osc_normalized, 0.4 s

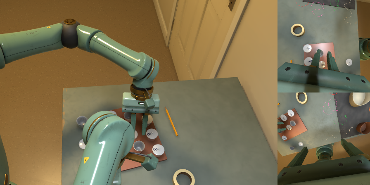R 466 -93 280, 0 0 -100, 0 -100 0, 110. L 564 119 143, -4 -48 -88, -100 9 0, 22. Camera 463 -355 951, 11 61 -79, 99 -8 8

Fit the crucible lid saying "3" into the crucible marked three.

[0.000, 0.001, 0.000, 0.000, 0.000, 0.000, -1.00, -0.027, 0.006, 0.018, 0.000, 0.000, 0.000, 0.60]
